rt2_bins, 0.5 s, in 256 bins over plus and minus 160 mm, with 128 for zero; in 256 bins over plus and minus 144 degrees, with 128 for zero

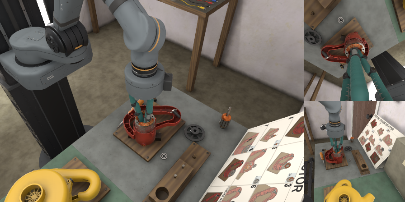R 531 63 115, -1 1 -100, 8 -100 -1, 26. Camera 825 -267 670, -43 53 -73, 77 64 2

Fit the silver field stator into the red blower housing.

0 128 128 127 128 128 128 196
